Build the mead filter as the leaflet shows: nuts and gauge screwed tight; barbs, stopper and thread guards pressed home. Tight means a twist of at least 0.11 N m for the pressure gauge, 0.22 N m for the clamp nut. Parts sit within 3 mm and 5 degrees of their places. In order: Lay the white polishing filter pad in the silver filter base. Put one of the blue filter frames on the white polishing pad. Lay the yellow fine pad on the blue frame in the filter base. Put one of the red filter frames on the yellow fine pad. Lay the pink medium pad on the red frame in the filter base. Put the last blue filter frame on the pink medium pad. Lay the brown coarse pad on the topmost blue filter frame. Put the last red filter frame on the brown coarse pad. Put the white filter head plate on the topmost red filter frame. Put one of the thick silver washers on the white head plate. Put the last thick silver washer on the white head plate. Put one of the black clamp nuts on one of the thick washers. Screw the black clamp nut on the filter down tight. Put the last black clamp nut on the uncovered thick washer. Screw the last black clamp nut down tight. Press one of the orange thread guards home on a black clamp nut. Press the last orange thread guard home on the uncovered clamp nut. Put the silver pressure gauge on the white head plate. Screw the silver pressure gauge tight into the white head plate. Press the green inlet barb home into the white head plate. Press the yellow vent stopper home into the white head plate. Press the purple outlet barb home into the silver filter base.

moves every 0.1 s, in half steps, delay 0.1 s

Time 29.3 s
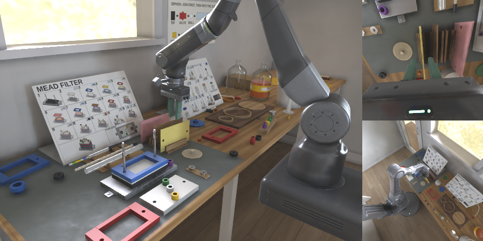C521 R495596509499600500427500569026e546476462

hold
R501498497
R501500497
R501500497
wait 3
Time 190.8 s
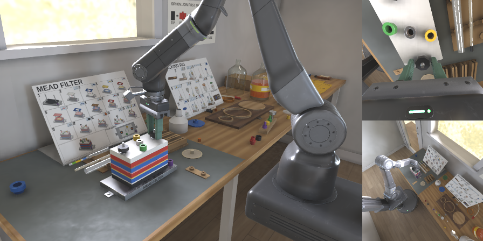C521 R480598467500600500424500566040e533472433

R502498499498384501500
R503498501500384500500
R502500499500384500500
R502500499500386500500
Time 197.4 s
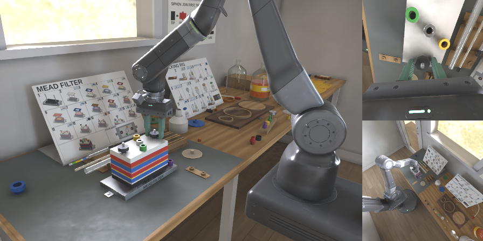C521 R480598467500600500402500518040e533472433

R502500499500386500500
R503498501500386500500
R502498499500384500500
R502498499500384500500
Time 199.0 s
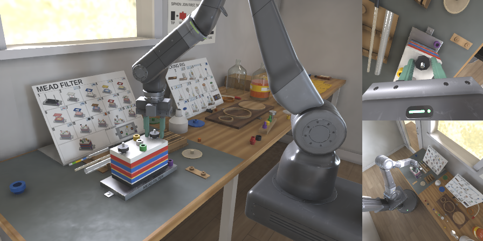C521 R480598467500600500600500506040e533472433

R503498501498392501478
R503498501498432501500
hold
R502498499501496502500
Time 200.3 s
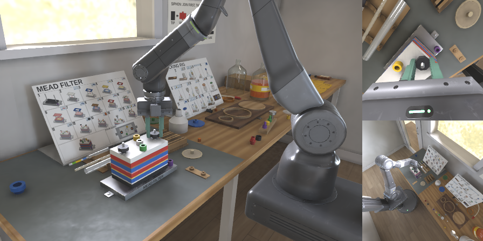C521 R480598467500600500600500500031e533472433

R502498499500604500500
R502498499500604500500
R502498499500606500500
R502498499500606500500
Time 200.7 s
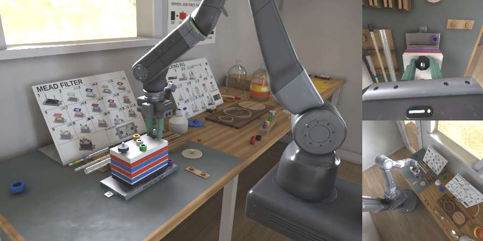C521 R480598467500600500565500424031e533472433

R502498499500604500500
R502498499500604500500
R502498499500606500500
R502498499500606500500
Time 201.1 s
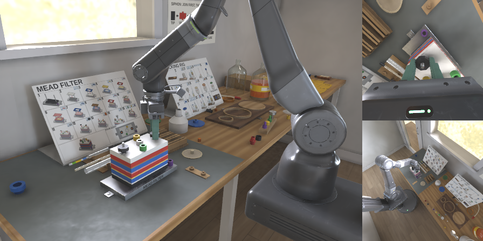C521 R480598467500600500503500400031e533472433

R502498499500604500500
R502498499500604500500
R502498499500606500500
R502498499500606500500
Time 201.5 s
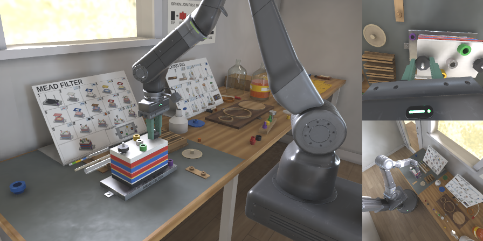C521 R480598467500600500433500426031e533472433

R502498499500606500500
R502498499500606500500
R502498499500600500500
R502498499500564500500
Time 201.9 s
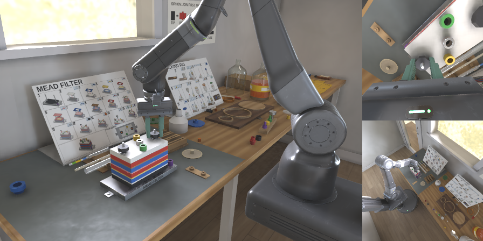C521 R480598467500600500400500491031e533472433

R502498499500526500500
hold
hold
R502498499500502500511
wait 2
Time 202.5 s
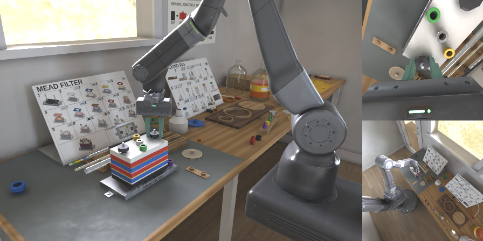C521 R480598467500600500400500501031e533472433

hold
hold
hold
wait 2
R503486501
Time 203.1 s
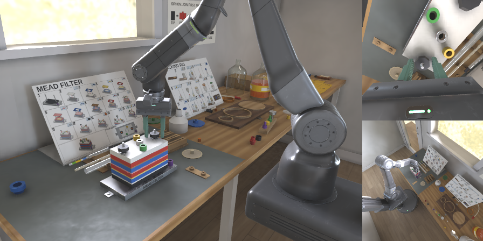C521 R480598467500600500400500502042e533472433

R503470501
R505454509500502500500
R506448522500508500486
R513452553500528500500
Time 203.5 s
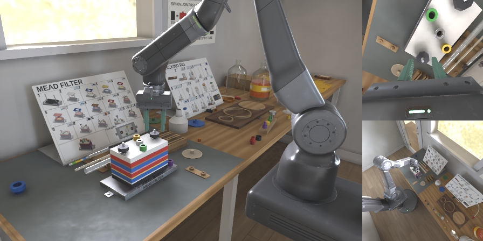C521 R480590469501600500400501504042e538469432

R520458581500552500500
R524466604500576500500
R526474615501594502500
R527484621500602500500
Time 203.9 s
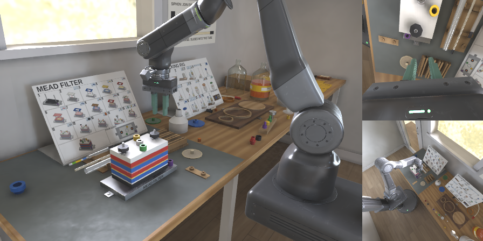C521 R485583489500600500416500553028e541470441

R528490618500598500500
R525498606502578499500
R521506587502554499500
R514514559502528499500
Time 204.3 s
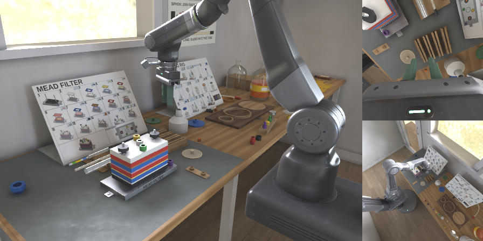C521 R490583514500600499461501592028e540474453

R508516533503512501500
R504510511
hold
hold
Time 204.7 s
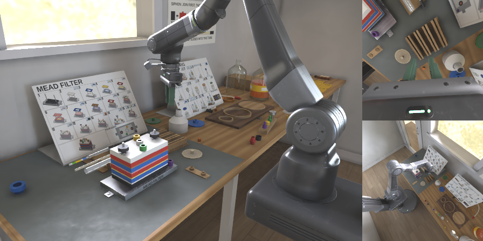C521 R491585517500600500464500593028e539476456

hold
hold
B500499500
B500493500
B500481500
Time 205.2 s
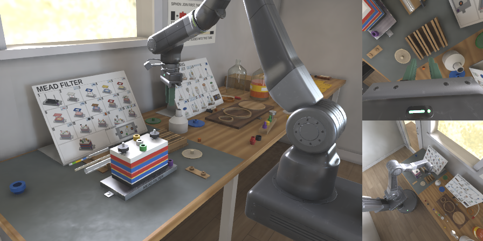C521 R491585517500600500464500593028e540476456

B500467501
B501455501
B501446501
B501439501
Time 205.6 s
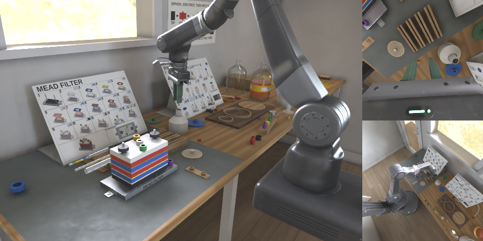C521 R502585531500600500464500593028e550476470

B500436501
R502498499 B500437501
B501440501
B501447501
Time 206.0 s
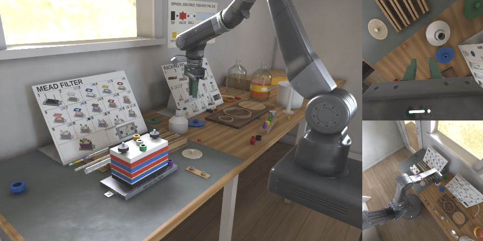C521 R518585552500600500463500593028e567476491

B500456500
B500468500
B500481500
hold
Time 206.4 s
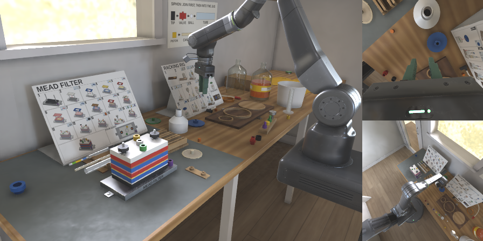C521 R527585563500600500463500593028e576476502

hold
hold
hold
hold
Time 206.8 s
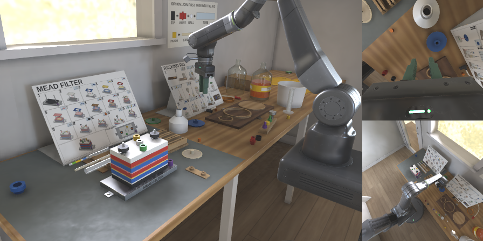C521 R527585563500600500463500593028e576476502

hold
hold
R506494510
R511492526500502500500
R522504554500510500500
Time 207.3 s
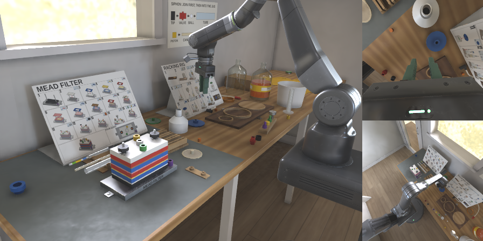C521 R528584564500600500463500593028e576476503

R531522577500518500500
R536538597500532500500
R540546604500544500500
R542552607500552500500
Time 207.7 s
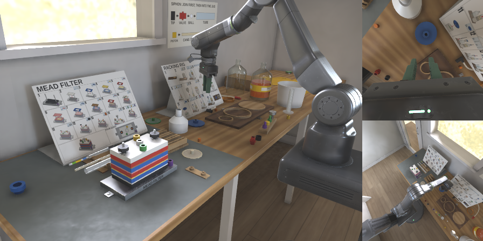C521 R534590582500600500481500598028e575485517

R542556607503556501500
R541560606503556501500
R540562604502556499500
R539564602500554500500
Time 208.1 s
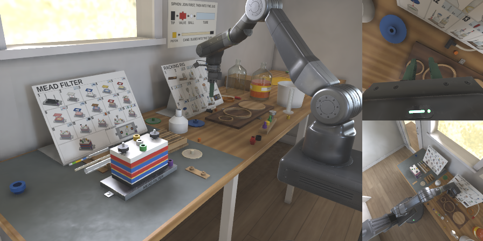C521 R543602605500600500521500598028e575499534

R537566599500550500500
R533564587503538501500
R528558572503524501500
R518544547503512501500
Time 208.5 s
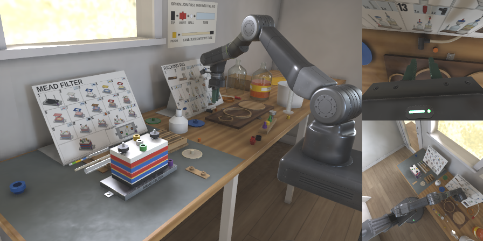C521 R550617625500600499551501586028e577518548

R510530524
R503514510
hold
hold
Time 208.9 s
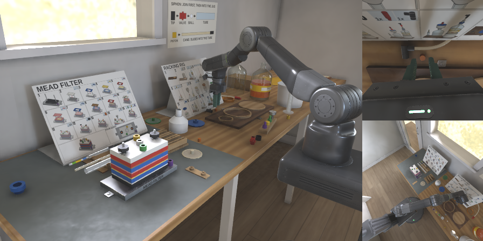C521 R552623631500600500554500584028e577523551

hold
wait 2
R497498495
hold
hold
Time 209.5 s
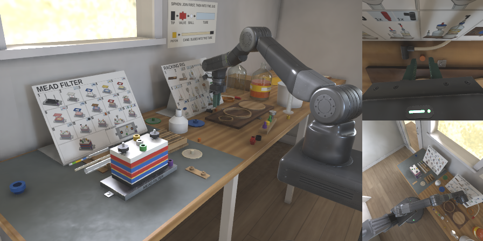C521 R552623630500600500554500584028e577523550

hold
R502506499
R502516499
R502524499
R501526497
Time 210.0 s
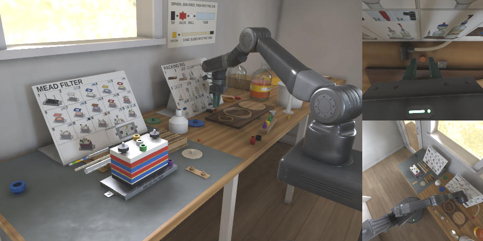C521 R552625630500600500554500584028e577525551

R501520497
R501512497
R501504497
hold
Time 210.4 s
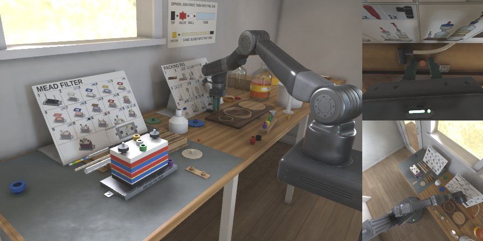C521 R552629630500600500554500584028e576527552

R499498498
R499498498500500500472
hold
R501498497
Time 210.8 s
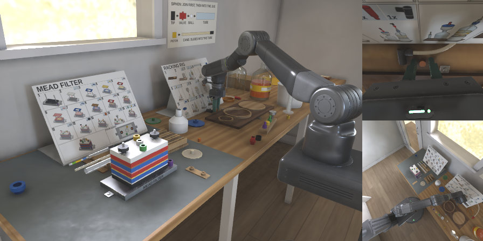C521 R552629630500600500554500584021e576527552

hold
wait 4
R501484497
R501466497
R499438494
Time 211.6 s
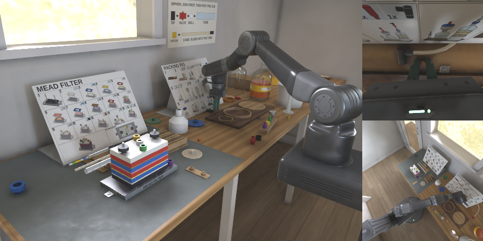C521 R552627630500600500554500584014e577525551

R495418487
R484406461500498500500
R473410435499494498500
R463420413499490498500
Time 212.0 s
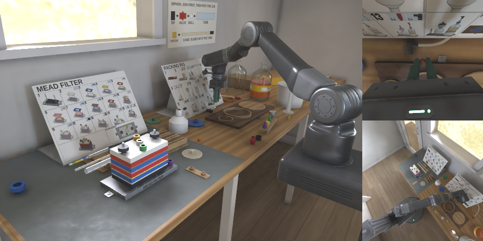C521 R550611625500600500553500585014e577511543

R457434400500488500500
R453446393500484500500
R452454391500478500500
R453462388498474501500
